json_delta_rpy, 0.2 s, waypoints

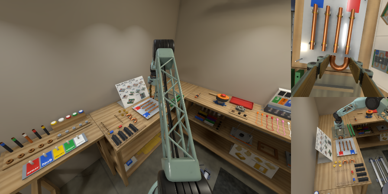R 725 -665 109, -1 3 -100, 100 -2 -2, 68. Base. Camera 43 146 759, 60 -60 -53, -71 -71 0

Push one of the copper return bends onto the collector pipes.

{"arm": {"position": {"x": 2.1, "y": -5.0, "z": -14.0}, "rotation": {"roll": -1.7, "pitch": -0.7, "yaw": 0.3}, "grip": 0.33}}
